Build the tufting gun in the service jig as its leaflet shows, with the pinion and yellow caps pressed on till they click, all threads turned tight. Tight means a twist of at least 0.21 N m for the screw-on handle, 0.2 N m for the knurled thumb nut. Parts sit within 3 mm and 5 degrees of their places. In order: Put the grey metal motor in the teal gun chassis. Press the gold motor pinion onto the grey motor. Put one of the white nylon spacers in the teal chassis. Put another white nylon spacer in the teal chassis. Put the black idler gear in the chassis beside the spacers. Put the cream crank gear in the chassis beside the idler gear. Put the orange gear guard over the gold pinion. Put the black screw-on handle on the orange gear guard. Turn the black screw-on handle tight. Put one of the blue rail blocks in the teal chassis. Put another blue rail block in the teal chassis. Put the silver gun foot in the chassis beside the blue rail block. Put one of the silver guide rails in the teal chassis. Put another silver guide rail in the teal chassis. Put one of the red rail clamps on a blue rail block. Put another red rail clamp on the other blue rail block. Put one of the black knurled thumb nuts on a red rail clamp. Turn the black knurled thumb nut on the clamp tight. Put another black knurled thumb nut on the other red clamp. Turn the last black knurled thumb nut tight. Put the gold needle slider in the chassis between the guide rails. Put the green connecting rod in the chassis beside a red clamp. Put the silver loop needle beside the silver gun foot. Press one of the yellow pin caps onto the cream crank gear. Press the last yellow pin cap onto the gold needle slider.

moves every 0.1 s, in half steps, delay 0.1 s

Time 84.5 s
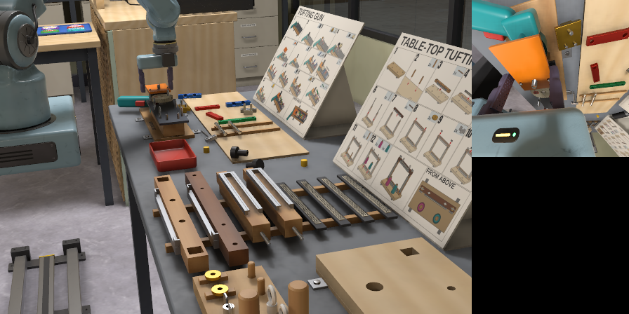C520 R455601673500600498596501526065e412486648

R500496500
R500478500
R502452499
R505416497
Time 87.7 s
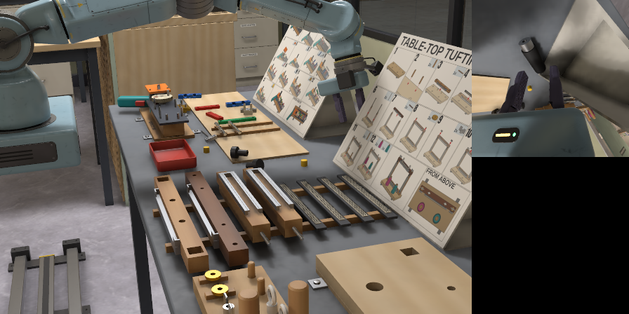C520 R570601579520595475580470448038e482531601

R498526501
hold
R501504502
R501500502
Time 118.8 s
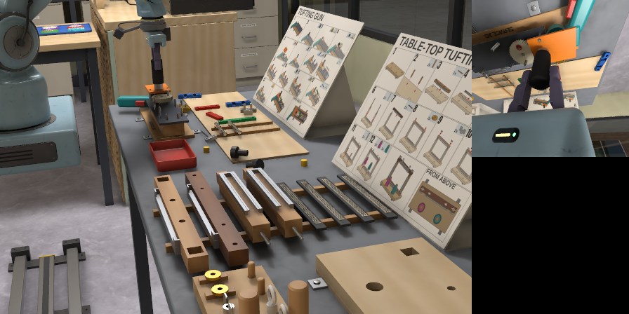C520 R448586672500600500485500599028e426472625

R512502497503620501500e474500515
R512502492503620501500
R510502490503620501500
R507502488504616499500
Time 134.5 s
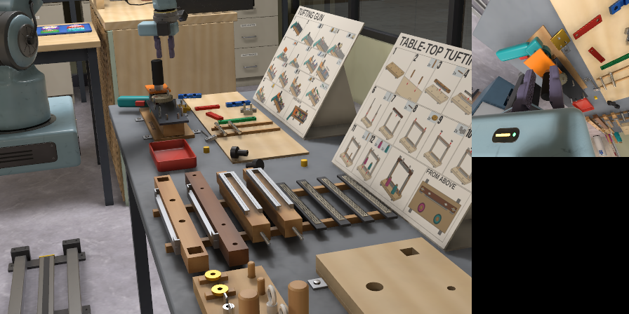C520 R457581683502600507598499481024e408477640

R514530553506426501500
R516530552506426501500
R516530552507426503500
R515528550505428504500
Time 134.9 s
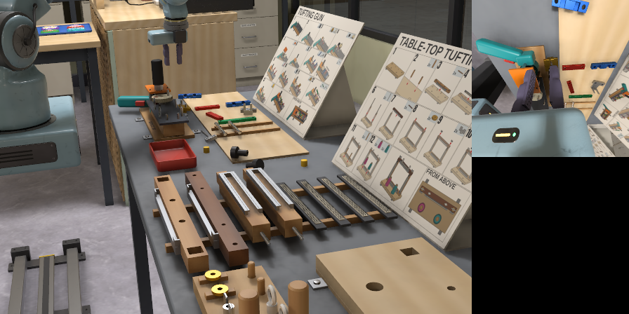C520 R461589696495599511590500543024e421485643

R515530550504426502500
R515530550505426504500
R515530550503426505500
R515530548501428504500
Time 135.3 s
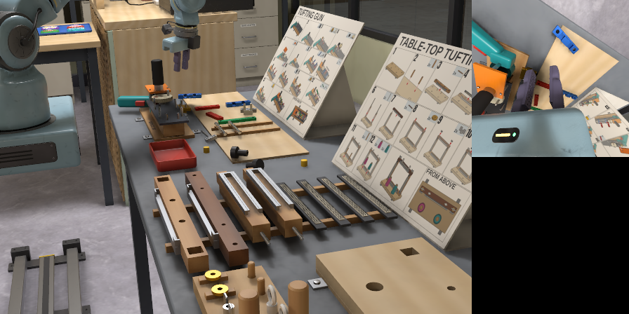C520 R463594706487599509559500581024e432497646

R514532546501430504500
R514536541502438503500
R510544529502456503500
R504544517501476502500
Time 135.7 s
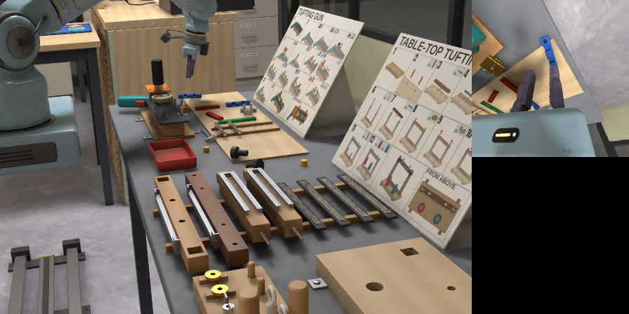C520 R467603717480598500506501600024e439516652

R502532506
R501520502500498500500
R500508500
hold
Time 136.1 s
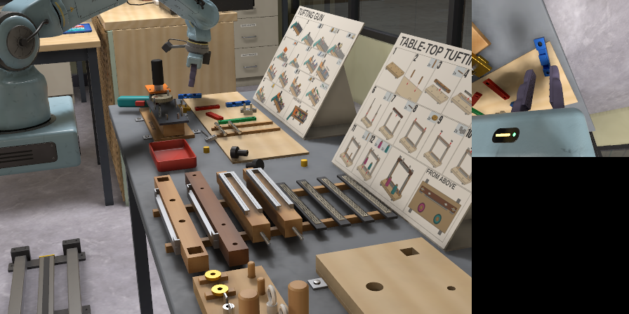C520 R467609718479598499499501600024e440525654

hold
hold
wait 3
R506516498
R512532499
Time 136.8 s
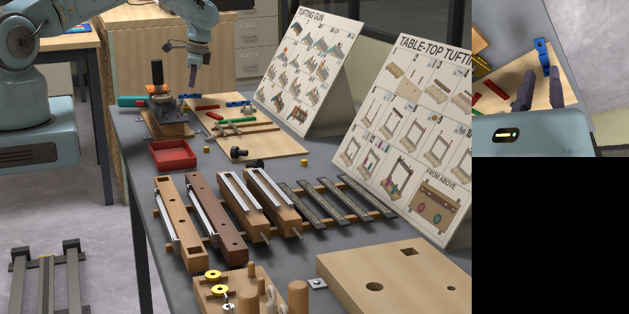C520 R467609718479598499499501600024e440526654

R510540500
R503532501500500500485
R501518497
R501508494
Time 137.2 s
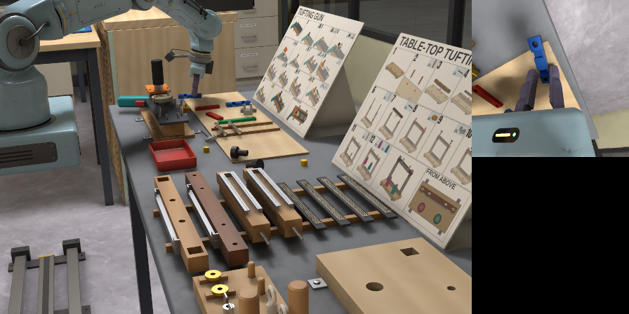C520 R469617718479598499499501600016e441532655

hold
hold
hold
R500478500
R500450500
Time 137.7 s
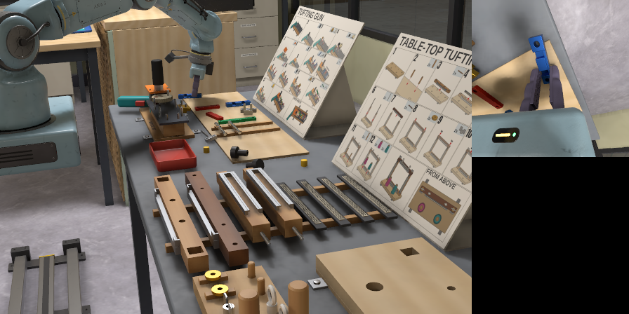C520 R469617717479598499499501600015e442532655

R499412498
R497388499
R498376497
R497378488500498500500
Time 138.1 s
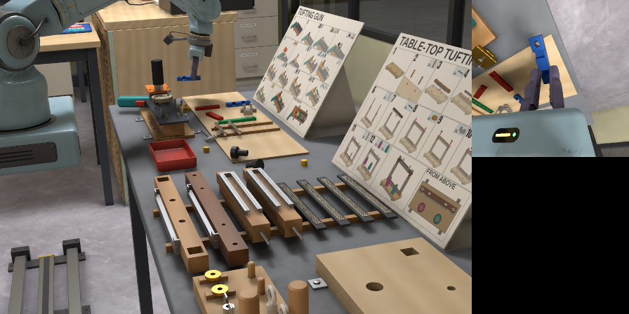C520 R469600717479598499500501600015e440520653

R495398460500494500500
R489422430500492500500
R485454411500492500500
R483480400498490501500
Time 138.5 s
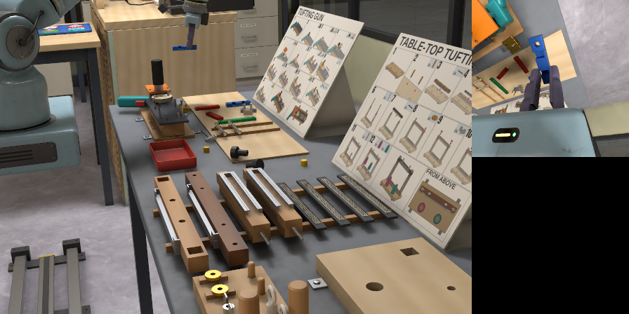C520 R468579711479598499497500600015e437500644

R483496393498488501500e500424432
R483500383498486501500
R480500375500486500500
R479500377500486500500
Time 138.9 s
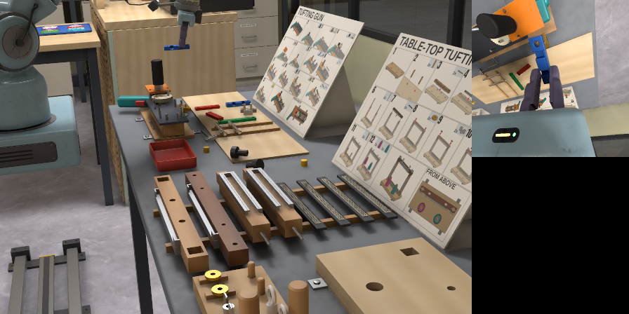C520 R464575686479598497487500599015e436481629

R480506378498486501500
R482516377498486501500
R485540396498490501500
R489574427498494501500
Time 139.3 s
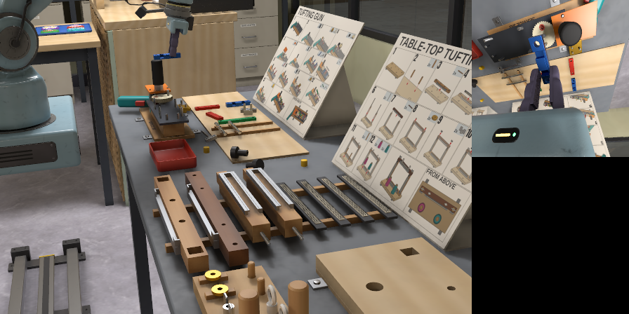C520 R459576659479598495477500597015e434470615

R495588460498496501500
R499576484499498498500
R499552496
R501532502
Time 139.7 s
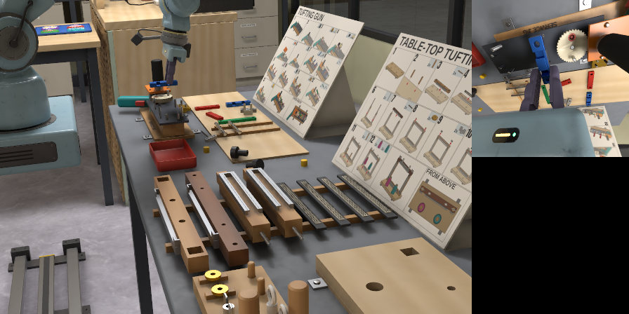C520 R458592648479598494474501597015e440474615

R501516502
hold
hold
R500500500
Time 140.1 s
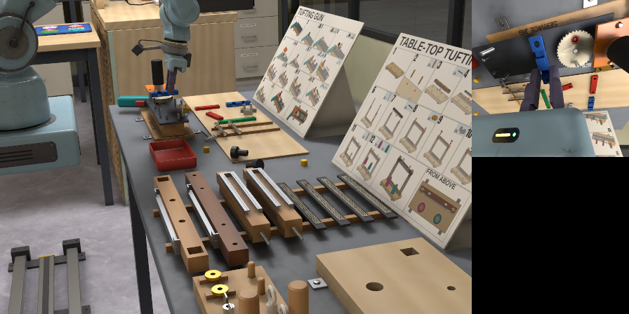C520 R458597648480598494474501597015e442477618

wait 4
R499502498501500502500
R499504498499502503500
R499506498499502503500
R500510500
R502510499
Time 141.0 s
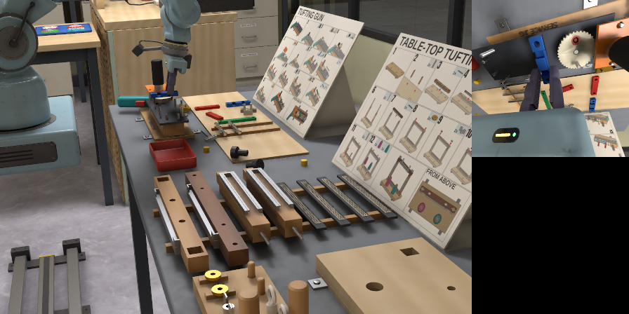C520 R458598648478597494475500597015e443478617

R500510500
R500512500
R500512500
R500512500
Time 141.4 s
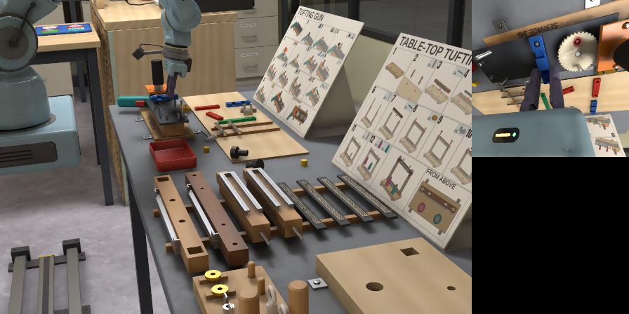C520 R458600648478597494475500597015e444480618

R500510500
R500510500
R501512502
R500512500
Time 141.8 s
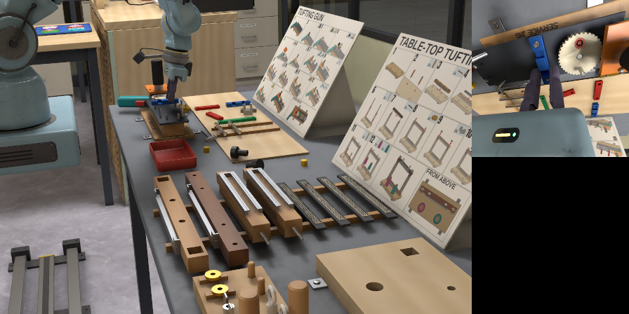C520 R458603648478597494475500597015e445481619

R500512500
R500510500
R500510500
R500508500
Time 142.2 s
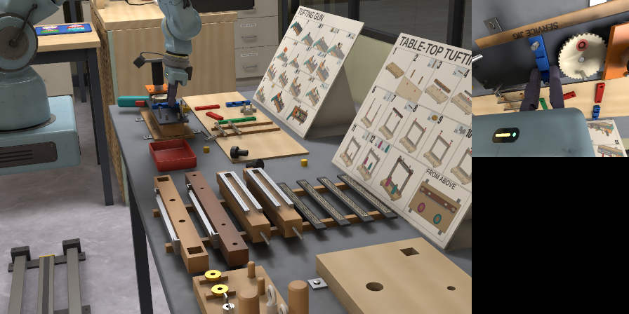C520 R458605648478597494475500597015e447483620

hold
hold
R500500500
hold
hold
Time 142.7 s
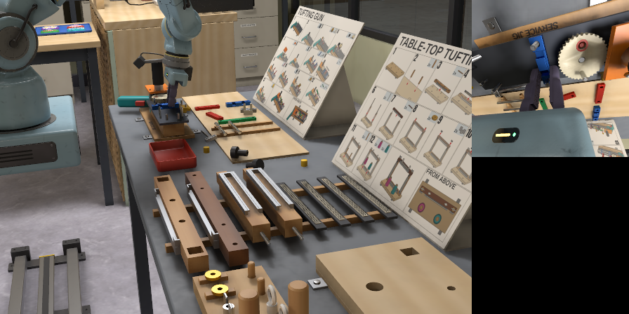C520 R458605648478597494475500597015e447483620

hold
R500500500500500500510
R500500500500500500504
hold
hold
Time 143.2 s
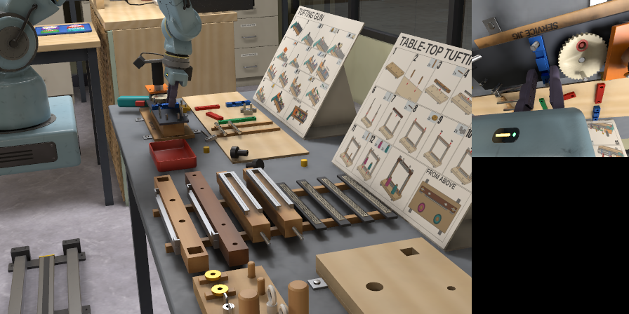C520 R458605648478597494475500597021e447483620

R500496500
R500480500
R503464505500500500505
R514454517501500497500
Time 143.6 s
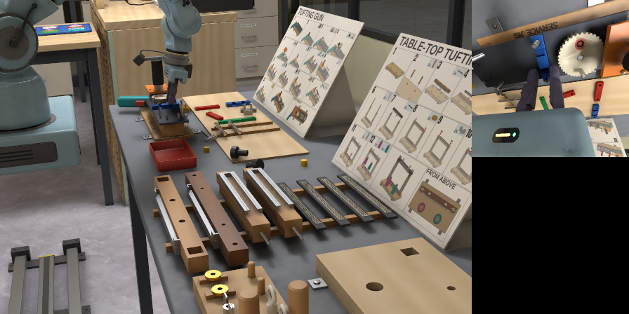C520 R458603648478597494475500597019e446482620

R531458532501500494500
R553482553502500492500
R574504573502500489500
R582516585502500489500
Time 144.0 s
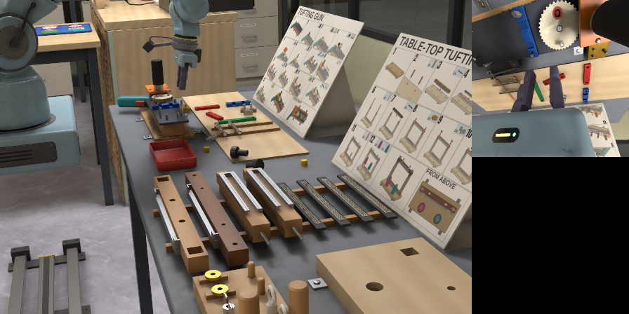C520 R467596657483598495475501597024e443480620

R581516583504500488500
R582516582505498487500
R582518582505498487500
R576520579504500488500
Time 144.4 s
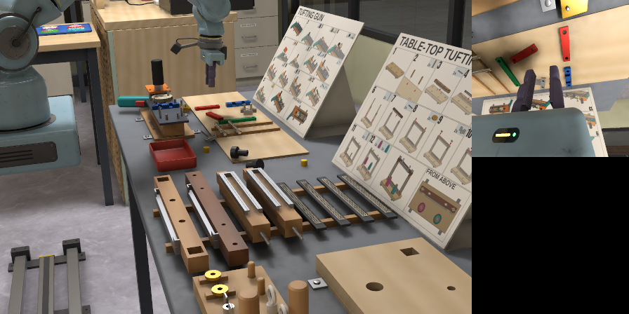C520 R485600675492600497474500596024e448493630

R569524569502500489500
R545534544502500492500
R523540523
R508532509
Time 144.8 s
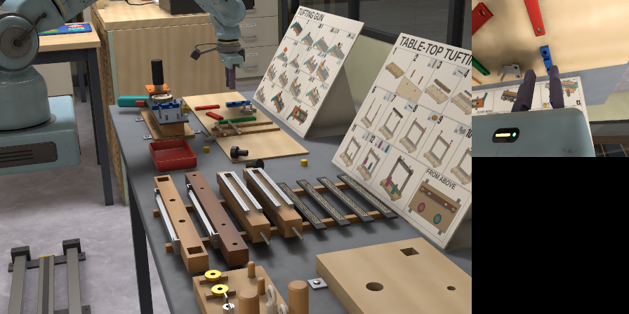C520 R497606688499600499474501596024e451508638

R504520502
R500508500502500499500
hold
hold
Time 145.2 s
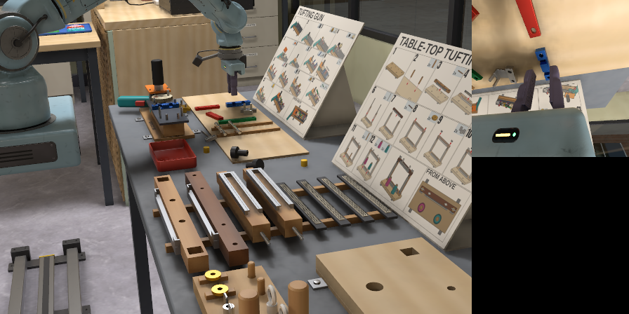C520 R497609689499600499474500596024e452512639

hold
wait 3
R513514501
R523530501
R520540501
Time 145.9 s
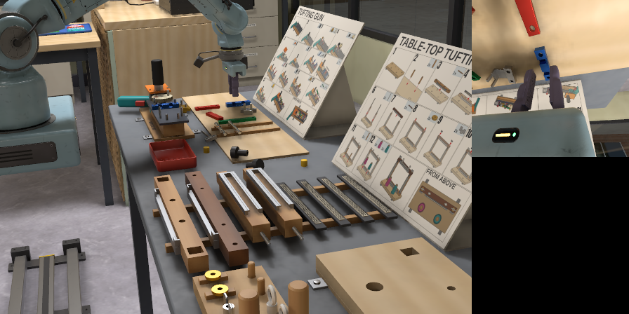C520 R499611689499600499474500596024e453513639

R508534502500502500485
R502520499
hold
R501498497
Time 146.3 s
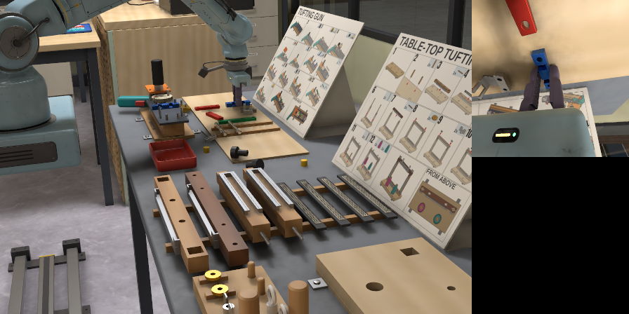C520 R501618689499600499474501597015e455520640

hold
hold
R500500500
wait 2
R499478498500496500500
R494458492500488500500
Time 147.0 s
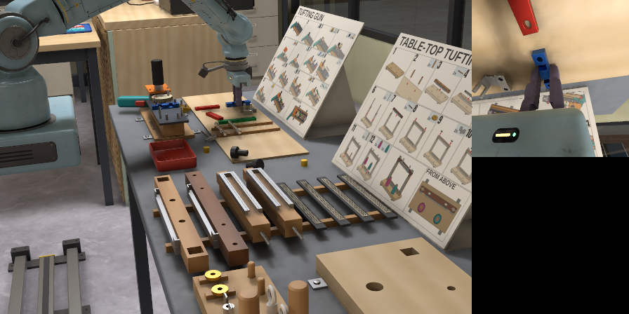C520 R501617689499600499474501597015e455520640

R485458474500464500500
R475472456500442500500
R468480446500430500500
R465482442500422500500
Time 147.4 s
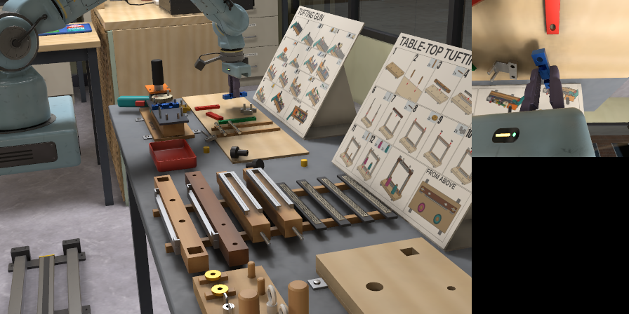C520 R498610683499600499451500587015e455509635

R465486442499422498500
R466486443500422500500
R465484442500420500500
R467486440500422500500
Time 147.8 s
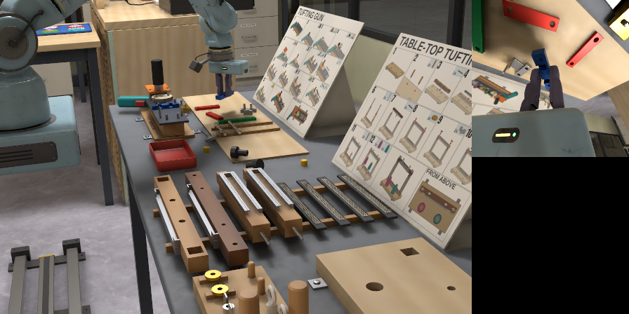C520 R490606671500600499410500544015e456497624

R465486442500422500500
R465486442500422500500
R466484443500422500500
R465486442500422500500
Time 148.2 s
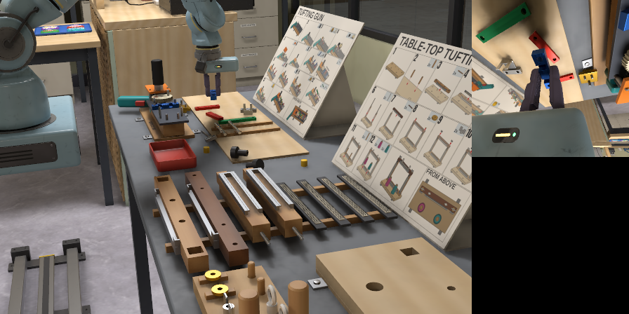C520 R483603658500600500401500486015e457488613

R465486442498422501500
R465486442498420501500
R465486442498420501500
R465484442500422500500
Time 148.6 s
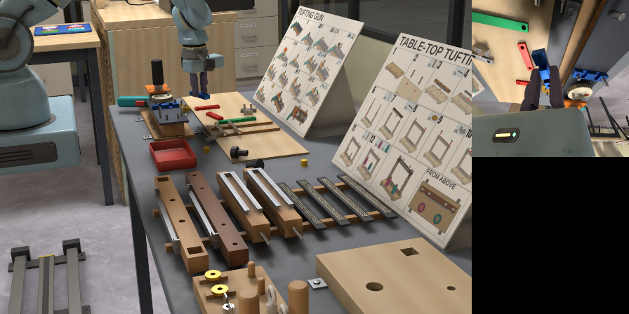C520 R475600645500600500426500432015e457482602

R465484442500422500500
R467486440498422501500
R468488442498424501500
R468488446498428501500
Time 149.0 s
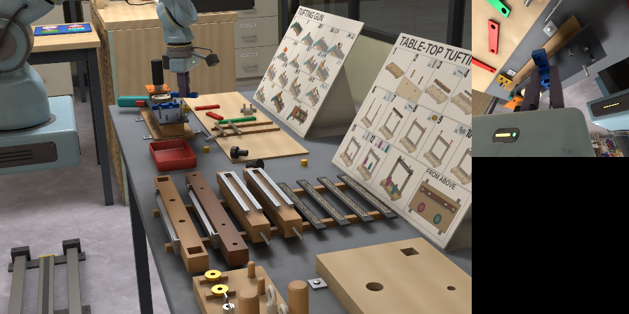C520 R468596632500600500478500402015e455476591

R472494456498442501500
R480504467500458500500
R490512482500476500500
R498514494
